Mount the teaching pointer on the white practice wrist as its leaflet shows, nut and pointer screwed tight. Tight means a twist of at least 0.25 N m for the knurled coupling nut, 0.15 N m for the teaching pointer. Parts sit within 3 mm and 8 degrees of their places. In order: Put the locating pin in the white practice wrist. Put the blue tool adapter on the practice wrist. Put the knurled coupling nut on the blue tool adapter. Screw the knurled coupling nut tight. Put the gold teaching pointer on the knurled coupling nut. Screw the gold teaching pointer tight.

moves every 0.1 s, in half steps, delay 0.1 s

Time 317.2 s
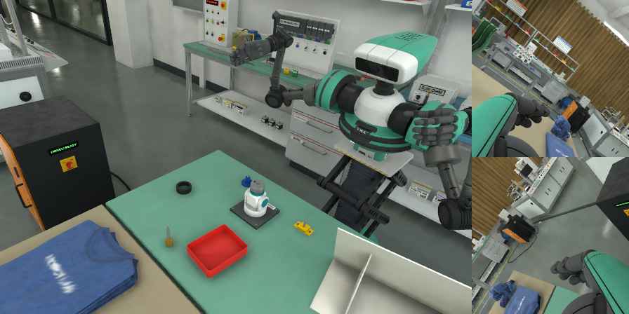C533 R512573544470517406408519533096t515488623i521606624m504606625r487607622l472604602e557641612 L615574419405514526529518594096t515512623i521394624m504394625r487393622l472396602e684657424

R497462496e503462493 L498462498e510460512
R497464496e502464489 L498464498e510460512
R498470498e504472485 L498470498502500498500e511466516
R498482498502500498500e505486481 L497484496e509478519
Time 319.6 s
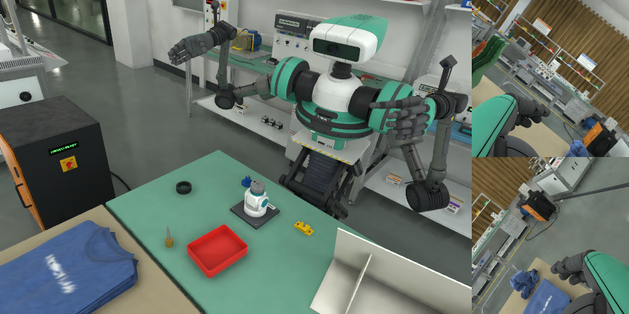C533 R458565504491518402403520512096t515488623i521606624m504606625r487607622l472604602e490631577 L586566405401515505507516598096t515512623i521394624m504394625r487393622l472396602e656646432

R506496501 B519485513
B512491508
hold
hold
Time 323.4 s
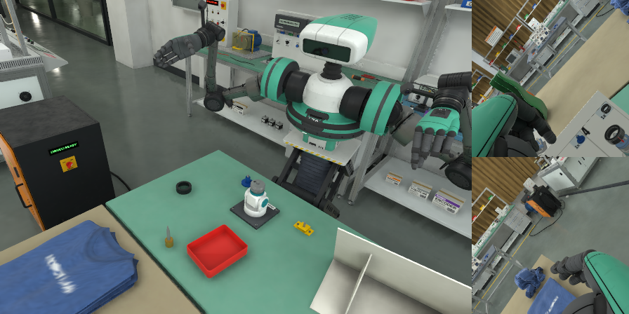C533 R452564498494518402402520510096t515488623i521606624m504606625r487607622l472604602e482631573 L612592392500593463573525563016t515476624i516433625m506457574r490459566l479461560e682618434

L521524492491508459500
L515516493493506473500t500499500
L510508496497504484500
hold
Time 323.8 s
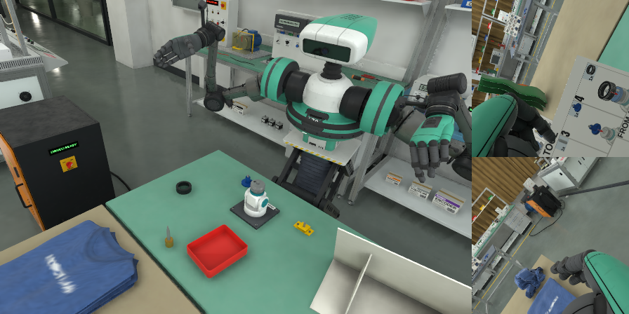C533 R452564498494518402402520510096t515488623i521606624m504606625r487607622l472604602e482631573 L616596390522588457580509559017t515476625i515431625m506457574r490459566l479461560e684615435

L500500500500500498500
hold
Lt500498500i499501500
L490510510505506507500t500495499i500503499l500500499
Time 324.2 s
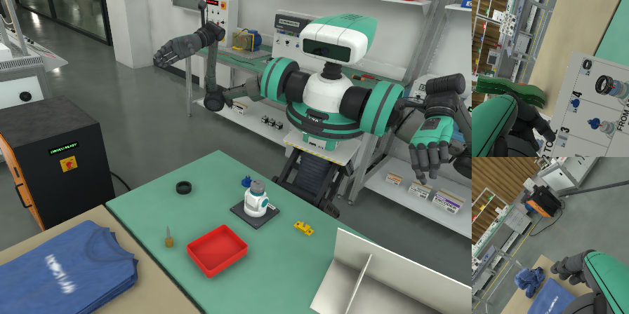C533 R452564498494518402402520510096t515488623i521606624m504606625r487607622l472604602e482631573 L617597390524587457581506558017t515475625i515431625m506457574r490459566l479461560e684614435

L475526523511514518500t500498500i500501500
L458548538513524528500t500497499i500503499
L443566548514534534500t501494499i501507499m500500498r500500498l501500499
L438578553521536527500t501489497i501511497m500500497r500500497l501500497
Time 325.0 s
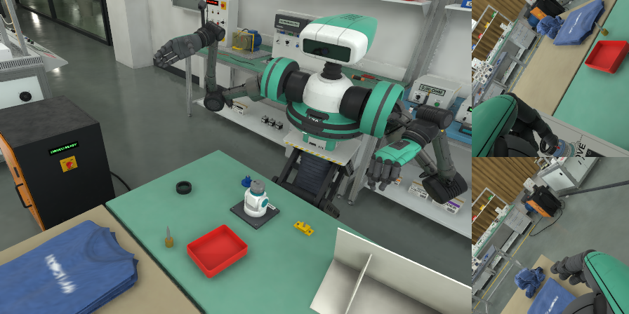C533 R452564498494518402402520510096t515488623i521606624m504606625r487607622l472604602e482631573 L598619405492597476593516532009t515470624i516436625m506457573r490460565l479461559e674642440

L436588550515532491500
L436590550509532494500
L436590552506532499500
L438590551500532500500e484534525
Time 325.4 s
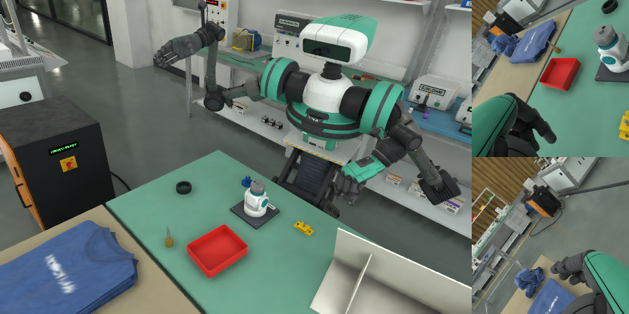C533 R452564498494518402402520510096t515488623i521606624m504606625r487607622l472604602e482631573 L584638416494599488599507511013t515473624i516434626m506457574r490460566l479461559e672645442

L438590551494532501500e484534525
L443580546492528503500
L452568539497524505500
L464550529501518504500
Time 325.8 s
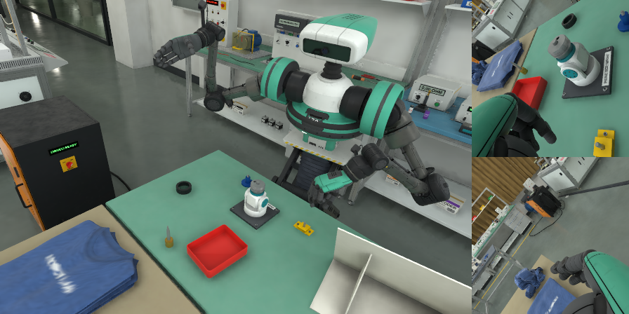C533 R452564498494518402402520510096t515488623i521606624m504606625r487607622l472604602e482631573 L571656426492599488599507489013t515473624i516434626m506457574r490460566l479461559e669651446

L475536521503514504500
L486520511502508502500
L495508505
hold
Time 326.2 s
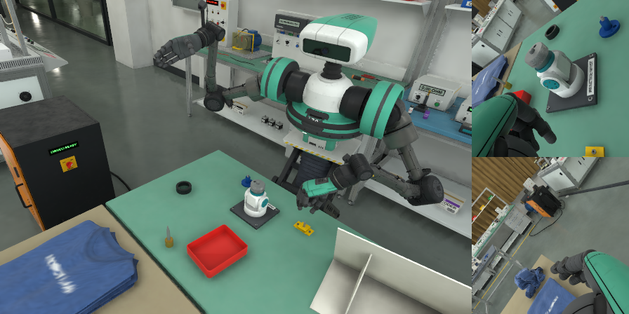C533 R452564498494518402402520510096t515488623i521606624m504606625r487607622l472604602e482631573 L565665431489599491597509479013t515473624i516434626m506457574r490460566l479461559e666654448

hold
L504514497505500493500
L505530495512500488500
L505548495514500485500
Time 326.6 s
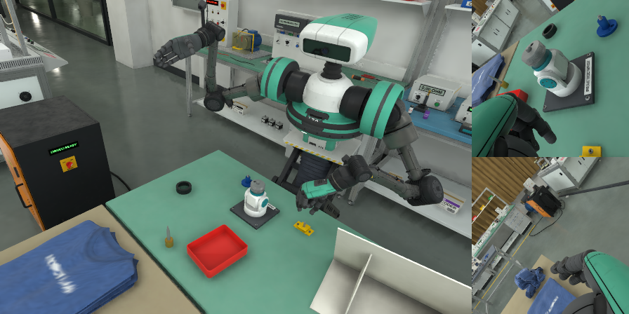C533 R452564499494518402402520510096t515488623i521606624m504606625r487607622l472604602e482631573 L566667431492599493597507479013t515473624i516434626m506457574r490460566l479461559e666654448

L505554495512500486500
L504550497
L502536498503500495500
L502524500
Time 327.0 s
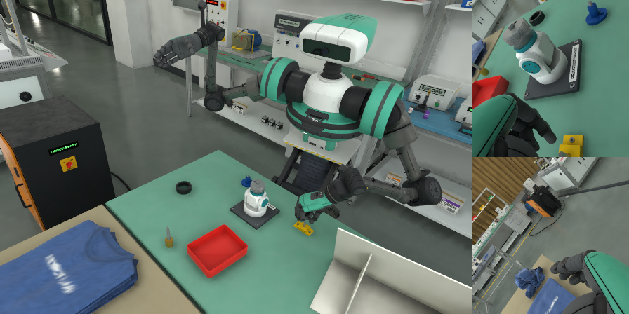C533 R452564498494518402402520510096t515488623i521606624m504606625r487607622l472604602e482631573 L567677430499600500598501479013t515473624i516434626m506457574r490460566l479461559e665655448

L502514500
L500508502
hold
L500500500
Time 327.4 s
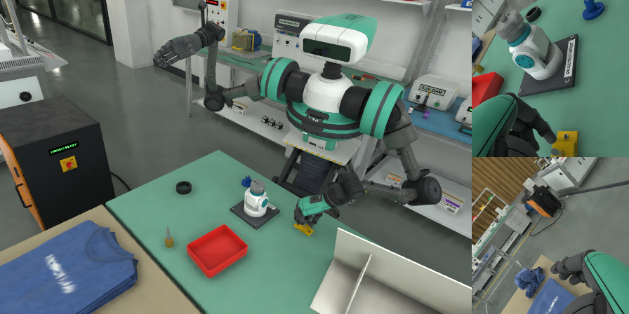C533 R452564498494518402402520510096t515488623i521606624m504606625r487607622l472604602e482631573 L567680430500600501598500479013t515473624i516434626m506457574r490460566l479461559e665655449

hold
Lt500497500i499503500
Lt500495500i500505500
Li500506500
Lt500496500i501506500
Lt500497500i500506500
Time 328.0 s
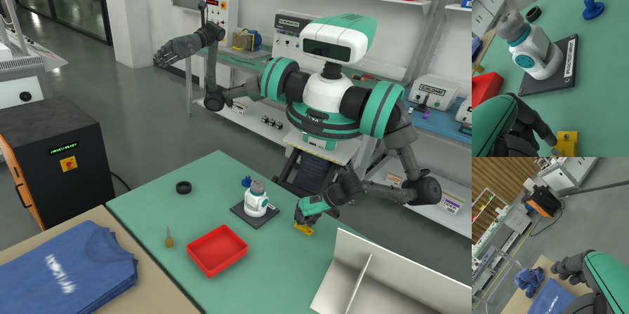C533 R452564498494518402402520510096t515488623i521606624m504606625r487607622l472604602e482631573 L567680430500600501598500479006t515469624i515438626m506457574r490460566l479461559e665655449

Lt500497500i501506500
Lt500496500i501506500
Lt500496500i501506499
Lt500499500i500503499
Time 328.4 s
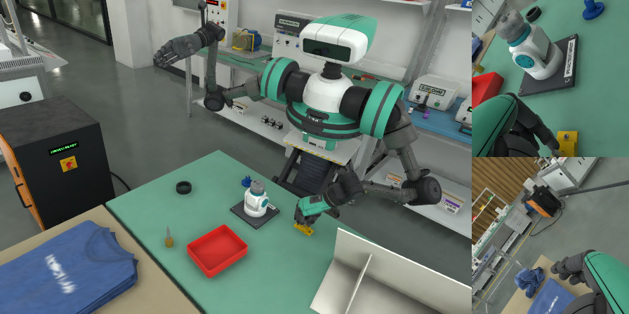C533 R452564498494518402402520510096t515488623i521606624m504606625r487607622l472604602e482631573 L567680430500600501598500479000t515465624i516444626m506457574r490460566l479461559e665655449

Lt501495498i501507497m500500498r500500498l500500499
Lm500500497r500500497l500500497
Lt501493498i501507498m500500497r500500497
Lm500500497r500500497l501500497
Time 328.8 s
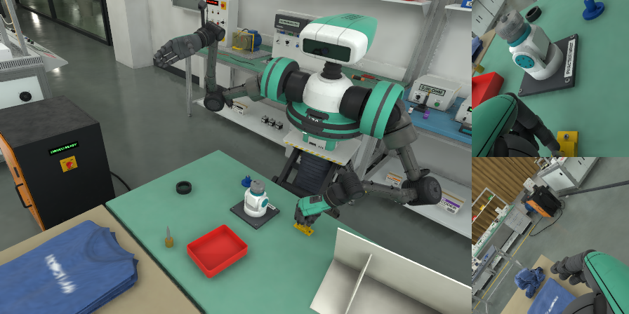C533 R452564498494518402402520510096t515488623i521606624m504606625r487607622l472604602e482631573 L567680430500600500598500479000t515465624i516446625m506456573r490460564l479461558e665655449

Lm500500497r500500497
Lm500500497l500499498
hold
Lm500500498r500499498l500499499
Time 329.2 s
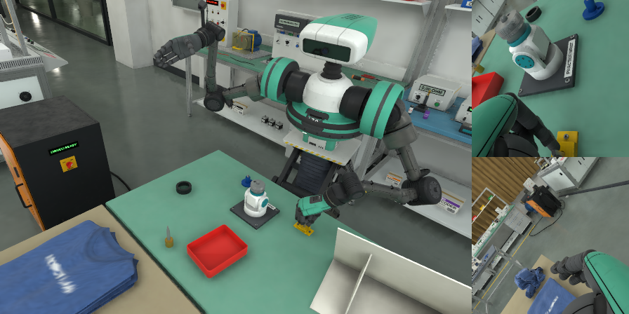C533 R452564498494518402402520510096t515488623i521606624m504606625r487607622l472604602e482631573 L567680430500600501598500479000t515465624i516446626m507456568r490460561l478460554e665655449

hold
L502498500
L502492500
L500486500
L500476498
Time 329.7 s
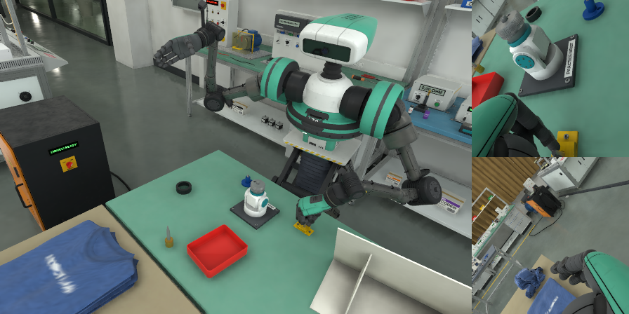C533 R452564498494518402402520510096t515488623i521606624m504606625r487607622l472604602e482631573 L567679430500600501598500479000t515465624i516446626m507456567r490459559l479459554e665655449

L500466498
L500460500e490498488
L502460502e488498490
L500474500
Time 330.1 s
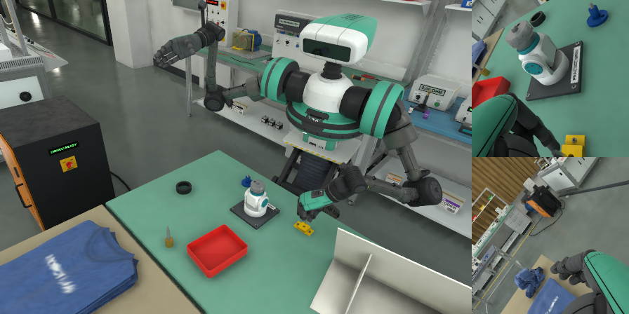C533 R452564498494518402402520510096t515488623i521606624m504606625r487607622l472604602e482631573 L567673430500600500598500479000t515465624i516446626m507456567r490459559l479459554e664654446

hold
L500500500
hold
L500494500
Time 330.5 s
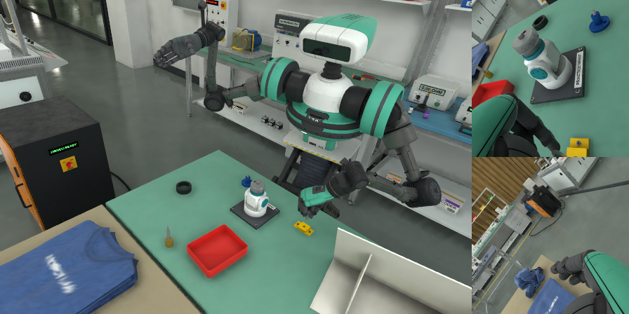C533 R452564498494518402402520510096t515488623i521606624m504606625r487607622l472604602e482631573 L567670430500600501598500479000t515465624i516446626m507456567r490459559l479459554e663654446

L494476503495494505500
L487452508492486510500
L471428517492480512500
L454412526496474511500
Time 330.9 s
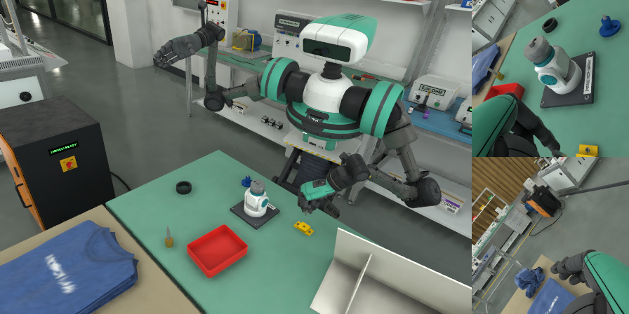C533 R452564498494518402402520510096t515488623i521606624m504606625r487607622l472604602e482631573 L564661431495600496599505487000t515465624i516446626m507456567r490459559l479459554e661654444

L439412533499472506500
L429420535503472504500
L421428538503472508500
L418436543500470512500
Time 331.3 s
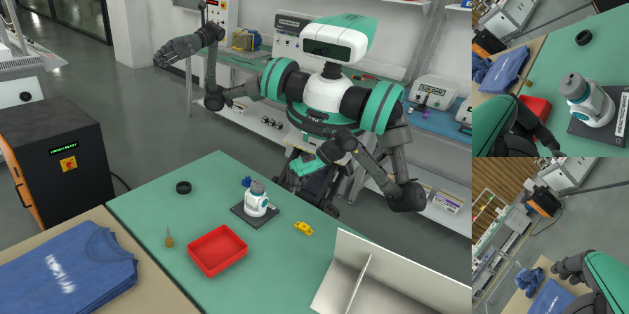C533 R452564498494518402402520510096t515488623i521606624m504606625r487607622l472604602e482631573 L549644438491600496599509507000t515465624i516446626m507456567r490459559l479459554e641654436

L415448547500470514500
L411460548502472514500e392496507
L416480543505476505500
L425500535507478495500
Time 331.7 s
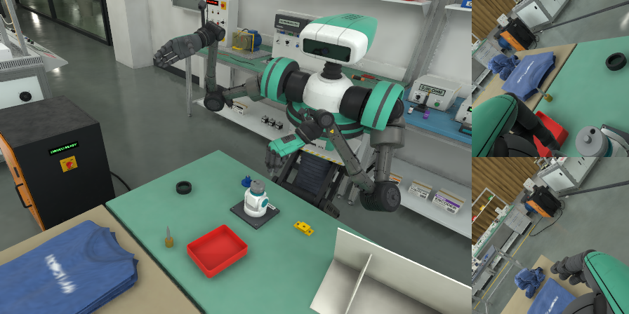C533 R452564498494518402402520510096t515488623i521606624m504606625r487607622l472604602e482631573 L533636447485599494596516525000t515465624i516446626m507456567r490459559l479459554e624652436

L444516526508484486500e436476503
L463524519509488484500e460472493
L481524507506492487500e480476487
L492518501504494489500e490484490
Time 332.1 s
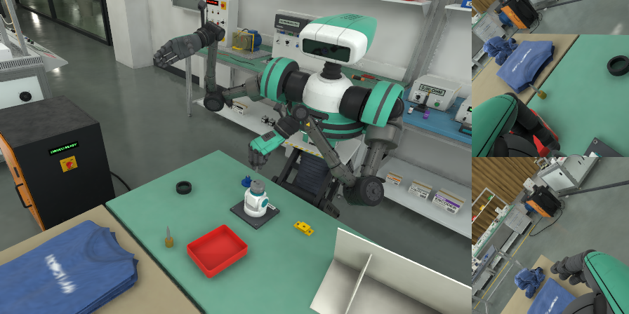C533 R452564498494518402402520510096t515488623i521606624m504606625r487607622l472604602e482631573 L523640452496600499593504537000t515465624i516446626m507456567r490459559l479459554e608647436

L498510500e497490494
hold
hold
hold
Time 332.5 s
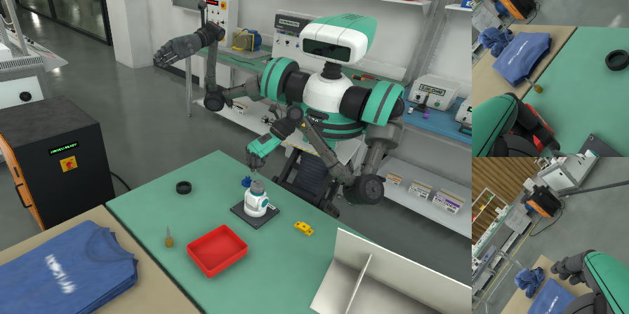C533 R452564498494518402402520510096t515488623i521606624m504606625r487607622l472604602e482631573 L522642452499600500593501538000t515465624i516446626m507456567r490459559l479459554e608646435

L502502500
L502506500500500502500
L502510500
L502510500500498502500
L502510500
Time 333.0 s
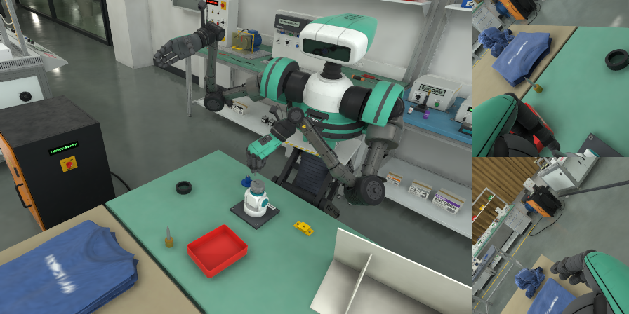C533 R452564498494518402402520510096t515488623i521606624m504606625r487607622l472604602e482631573 L523643452498600501592502538000t515465624i516446626m507456567r490459559l479459554e609647435

L502510500
L502512500
L500512500
L500510500
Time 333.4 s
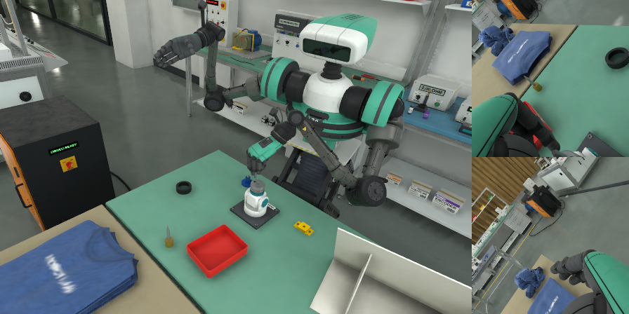C533 R452564498494518402402520510096t515488623i521606624m504606625r487607622l472604602e482631573 L523646452497600501592502539000t515465624i516446626m507456567r490459559l479459554e611648436

L500510500
L500510500
L500510500
L500512500
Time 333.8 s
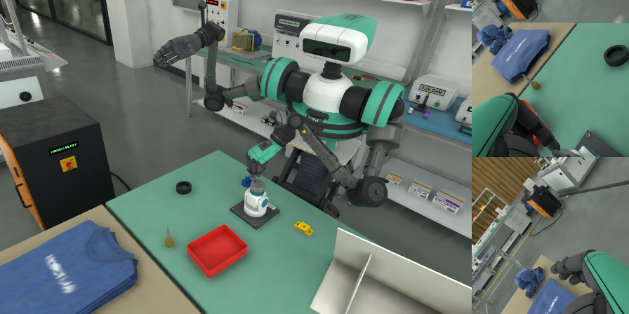C533 R452564498494518402402520510096t515488623i521606624m504606625r487607622l472604602e482631573 L523648452497600501592502539000t515465624i516446626m507456567r490459559l479459554e612649436

L500512500
L500510502502500502500
L500510502
L502510500500500500500
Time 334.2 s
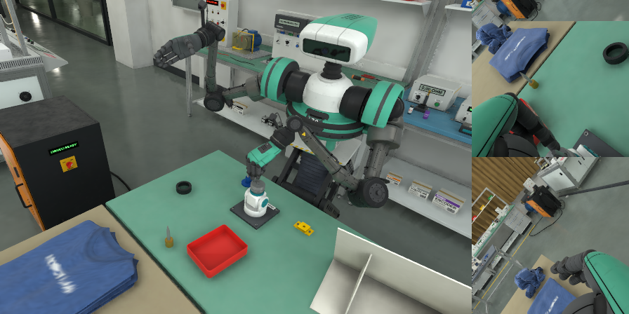C533 R452564498494518402402520510096t515488623i521606624m504606625r487607622l472604602e482631573 L523650452497600501592502539000t515465624i516446626m507456567r490459559l479459554e614650437

L502512500
L500510500
L500508500
L500500500
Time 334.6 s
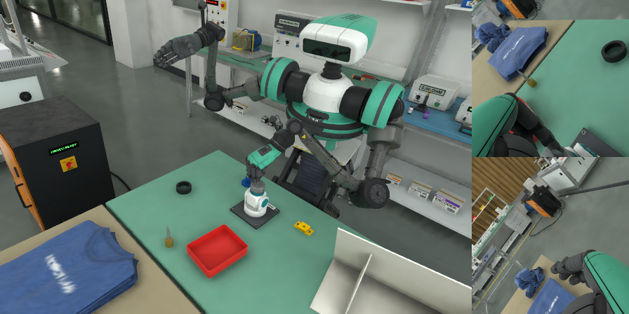C533 R452564498494518402402520510096t515488623i521606624m504606625r487607622l472604602e482631573 L523652452497600501592502539000t515465624i516446626m507456567r490459559l479459554e614651437

hold
hold
hold
hold
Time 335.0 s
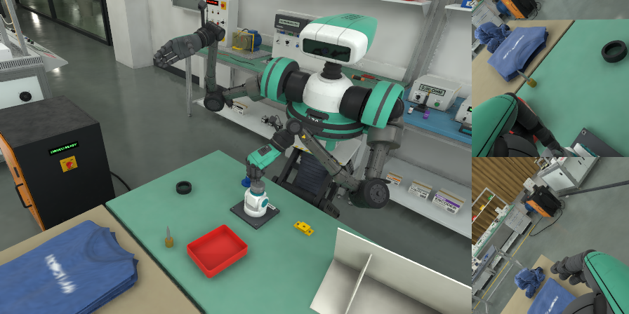C533 R452564498494518402402520510096t515488623i521606624m504606625r487607622l472604602e482631573 L523652452497600501592502539000t515464624i516446626m507456567r490459559l479459554e614651437

hold
Lt500495499i501506498r500499500
Lt500498500i500502500
Lt500501500i500499500r500501500
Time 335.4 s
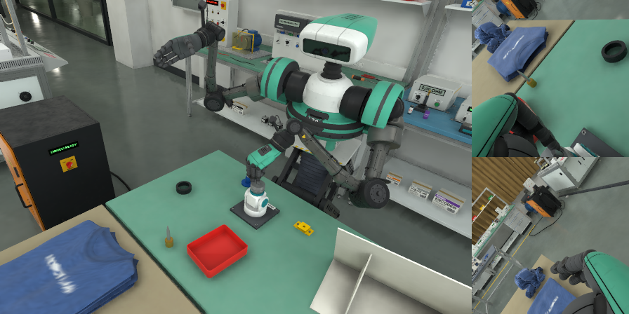C533 R452564498494518402402520510096t515488623i521606624m504606625r487607622l472604602e482631573 L523652452497600501592502539000t515465624i516446626m507456567r490459559l479459554e614651437

Li500499500r500501500
L500500500t500502500i500498500
Lt500502500i499493501
Lt500505500i498489500m500500501r500500501l500500501
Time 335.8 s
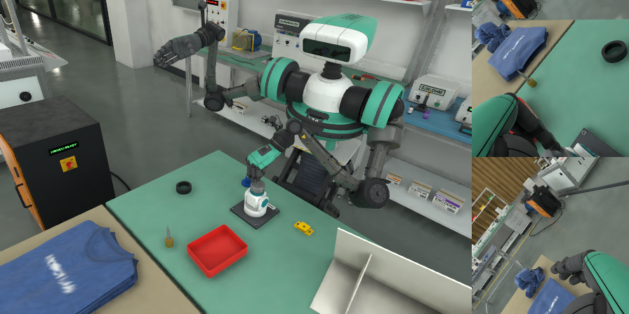C533 R452564498494518402402520510096t515488623i521606624m504606625r487607622l472604602e482631573 L523652452497600501592502539000t515466624i516446626m507456567r491459559l479459554e614651437

Lt500512500i498481499m500500504r500500502l500500502
Lt500517500i499486498m500500505r500501503l500500503
Lt501516499i500492499m500500505r500501503l500500502
Lm500500502l500500502
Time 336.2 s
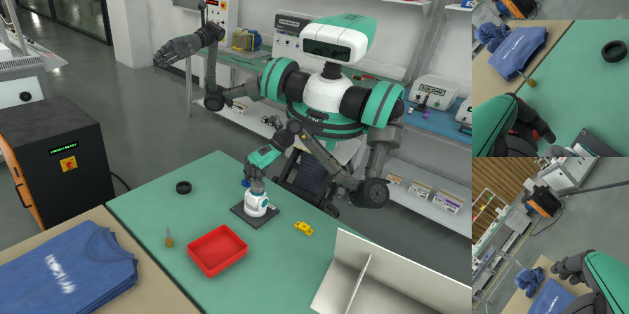C533 R452564498494518402402520510096t515488623i521606624m504606625r487607622l472604602e482631573 L523652452497600501592502539018t515476624i515430626m507457570r491460561l478460556e614651437

Lt500498500i500501500m500500502r500500502
Lt500493501r499499503l501501502
Lt500492501
Ll500501501
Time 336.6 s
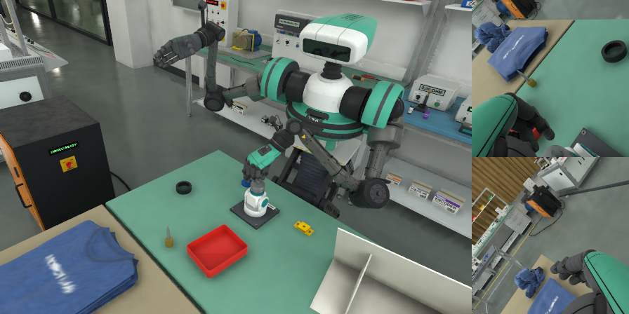C533 R452564498494518402402520510096t515488623i521606624m504606625r487607622l472604602e482631573 L523652452497600501592502539024t515482624i515429625m507457573r490460565l478460558e614651437

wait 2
Lt499498500
L500498500
L500488500
L500474500500502502500
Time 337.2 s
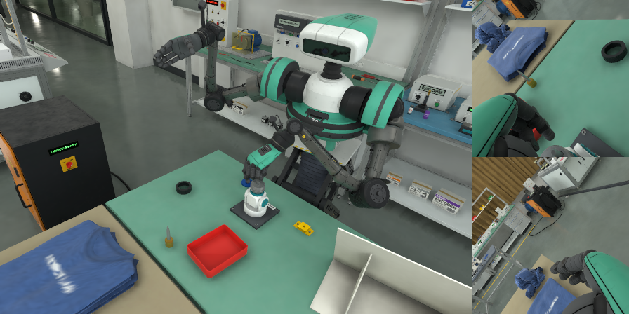C533 R452564498494518402402520510096t515488623i521606624m504606625r487607622l472604602e482631573 L523652452497600501592502539019t515477625i515429625m507457574r490460566l478461559e614651437

L503466504497516507500t500501500
L504462511493534516500
L504464526488552522500
L505466542484568525500
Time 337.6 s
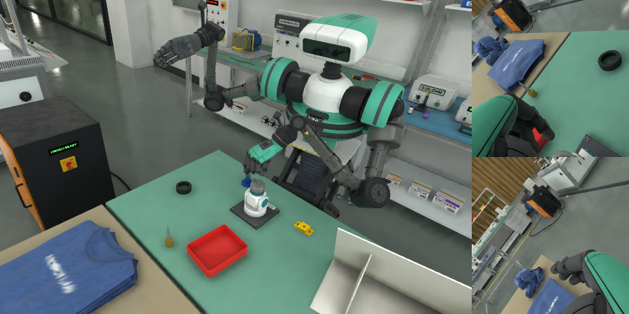C533 R452564498494518402402520510096t515488623i521606624m504606625r487607622l472604602e482631573 L523645453490599498597510523019t515477625i515429625m507457574r490460566l478461559e616649435

L504480556483576521500
L501496565484580515500
L499512567483580509500
L501520565482580503500
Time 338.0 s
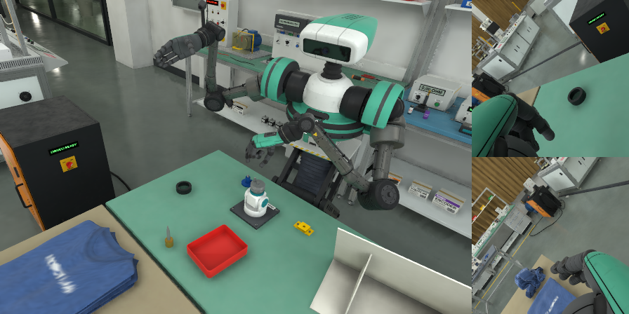C533 R452564498494518402402520510096t515488623i521606624m504606625r487607622l472604602e482631573 L523641463476597496595522476019t514477625i515429625m507457574r490460566l478461559e620649433

L501528563484582501500
L500534561484582501500
L500540557482582501500
L499546553480582499500e451492513
